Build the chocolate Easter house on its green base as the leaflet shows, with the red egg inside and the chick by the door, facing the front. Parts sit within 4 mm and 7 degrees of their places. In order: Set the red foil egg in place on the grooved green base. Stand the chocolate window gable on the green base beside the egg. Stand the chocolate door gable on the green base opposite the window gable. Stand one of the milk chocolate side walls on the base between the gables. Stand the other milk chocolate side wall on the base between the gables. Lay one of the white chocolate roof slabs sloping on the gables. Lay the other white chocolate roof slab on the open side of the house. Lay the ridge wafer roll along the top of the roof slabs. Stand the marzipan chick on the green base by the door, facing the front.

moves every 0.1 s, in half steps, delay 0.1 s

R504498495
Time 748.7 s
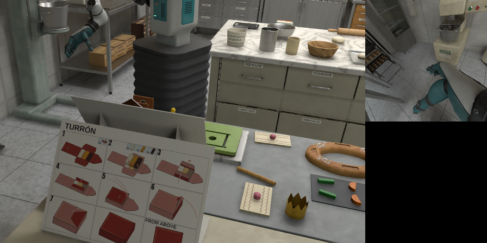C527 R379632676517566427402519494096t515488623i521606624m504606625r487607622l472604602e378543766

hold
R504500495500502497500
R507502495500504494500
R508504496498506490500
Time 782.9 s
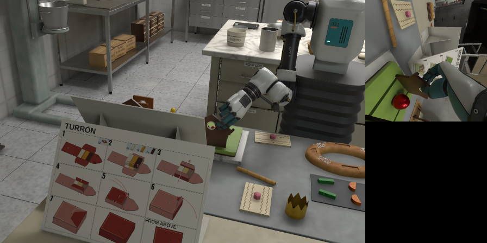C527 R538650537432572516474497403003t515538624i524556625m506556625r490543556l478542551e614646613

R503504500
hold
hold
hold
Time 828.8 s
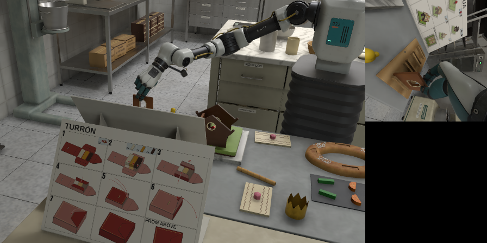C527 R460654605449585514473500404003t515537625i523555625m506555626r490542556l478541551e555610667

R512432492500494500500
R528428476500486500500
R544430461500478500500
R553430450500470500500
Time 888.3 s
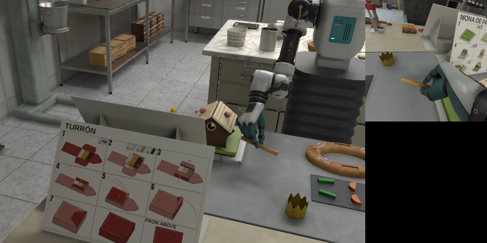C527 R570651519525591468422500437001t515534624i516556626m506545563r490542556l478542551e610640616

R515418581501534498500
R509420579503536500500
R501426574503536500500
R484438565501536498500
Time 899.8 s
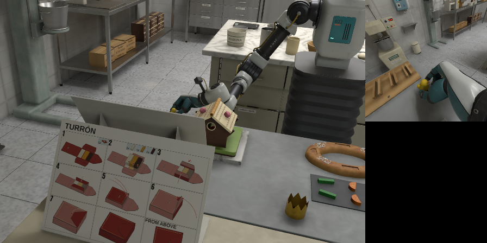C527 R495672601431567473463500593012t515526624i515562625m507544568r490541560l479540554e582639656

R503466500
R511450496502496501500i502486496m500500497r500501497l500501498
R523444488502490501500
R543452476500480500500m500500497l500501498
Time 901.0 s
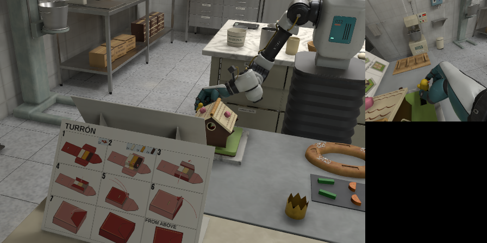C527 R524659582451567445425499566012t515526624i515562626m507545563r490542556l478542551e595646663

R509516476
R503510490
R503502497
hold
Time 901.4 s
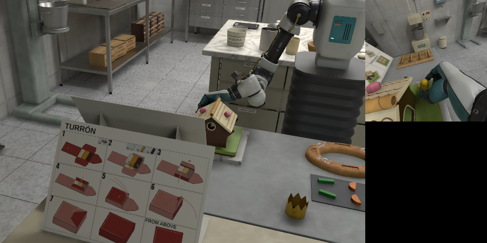C527 R525661579451567444424499565012t515526624i515562626m507545563r490542556l478542551e598647661

hold
hold
R503498500500498500500
R501500498500496500500
R501502498500496500500
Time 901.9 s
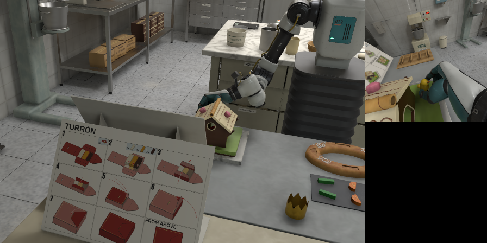C527 R525662579452567443423500564012t515526624i515562626m507545563r490542556l478542551e598647661

R503504500501496498500
R503504500501494498500
R503504500
R503506500500498500500
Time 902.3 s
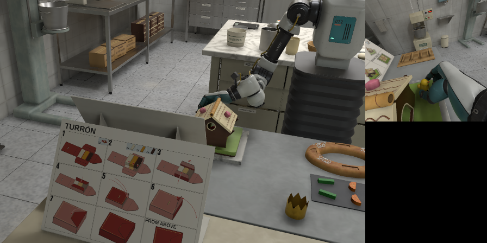C527 R526663578455568442421500561012t515526624i515562626m507545563r490542556l478542551e597647663

R503508500
R501508498
R501508498
R503506500
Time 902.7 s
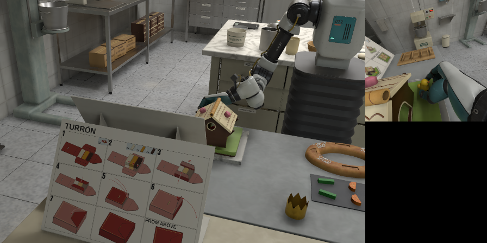C527 R526665578455568442421500561012t515526624i515562626m507545563r490542556l478542551e598647663

R503506500
R503508500
R501506498
R501504498
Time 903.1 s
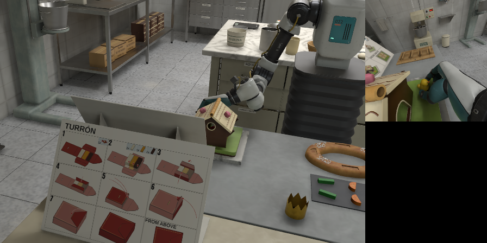C527 R526667578455568442421500561012t515526624i515562626m507545563r490542556l478542551e599647663

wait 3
Rt500507498i501493498
Rt499500500i500500501
Rt500498500i500502500
Rt500496500i500504500
Rt500490500i500512499m500500502r500499502l500499501
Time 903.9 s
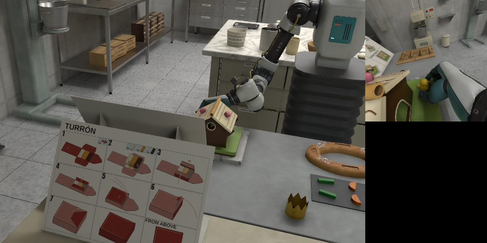C527 R526668578455568442421500561016t515524624i515564626m507545563r490542556l478542551e599647663

Rt500490500i500513499m500500504r501497503l500500503
Rt500496500i500508499m499498507r500499506l500499504
Rt500501500i500502500m499498508r500499504l501497504
R503490503m499499507r500500503l501498505
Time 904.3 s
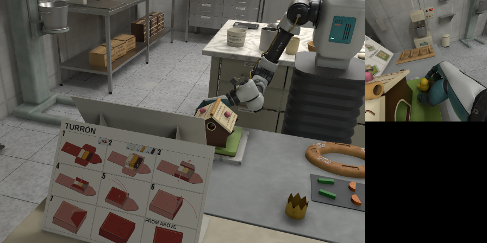C527 R526668578455568442421500561029t515516624i515576625m506544568r490540561l478541554e599647663

R508478506r500500502
R511462512r500500502
R516446519r500500502l500500502
R523438525r500500502
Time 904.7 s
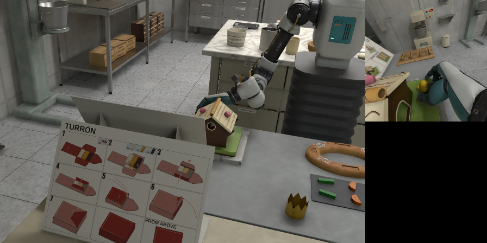C527 R527663580455568442421500561027t515518624i515576625m506543574r490540564l478539558e597646666

R534442528r500500502
R548452536t500488500i500512500
R563464540t500484500i500516500
R570474541
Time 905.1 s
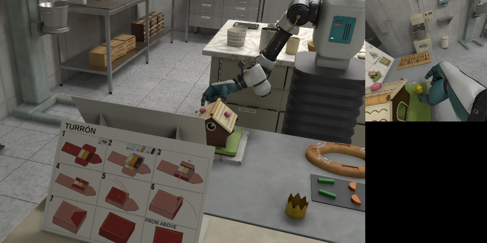C527 R535652587455568442421500561035t515512625i515582626m506543574r490540566l478539560e600646672

R575478542
R572480542
R564480539
R552484531
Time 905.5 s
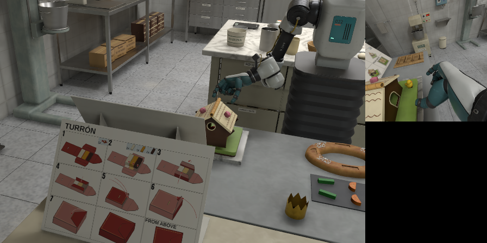C527 R550647597455568442421500561051t515502624i515592625m506543574r490540566l478539560e617649678

R536488520
R519492508
R507496501
hold
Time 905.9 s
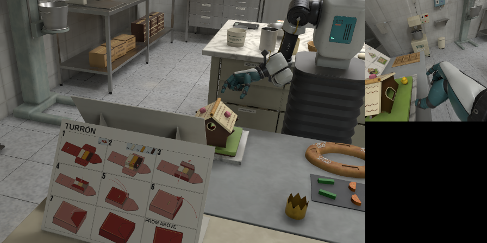C527 R556645601455568442421500561051t515502624i515592625m506543574r490540566l478539560e624650679

hold
hold
hold
hold
R504500495
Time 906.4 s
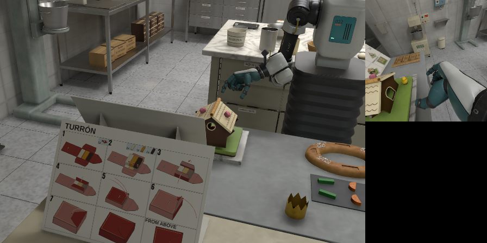C527 R556645601455568442421500561051t515502624i515592625m506543574r490540566l478539560e624650679

hold
hold
hold
hold
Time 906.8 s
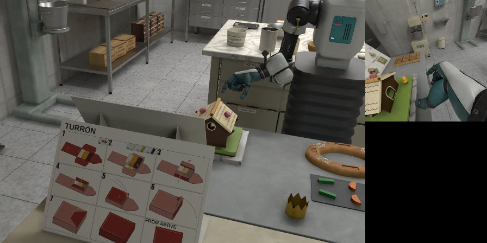C527 R557646600455568442421500561051t515502624i515592625m506543574r490540566l478539560e625650678

hold
hold
hold
hold
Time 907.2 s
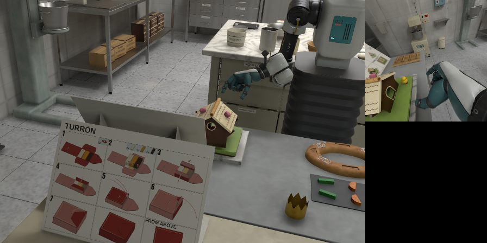C527 R557646600455568442421500561051t515502624i515592625m506543574r490540566l478539560e625650678

hold
hold
hold
hold
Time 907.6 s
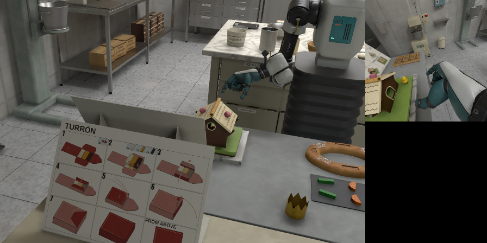C527 R557646600455568442421500561051t515502624i515592625m506543574r490540566l478539560e625650678

done
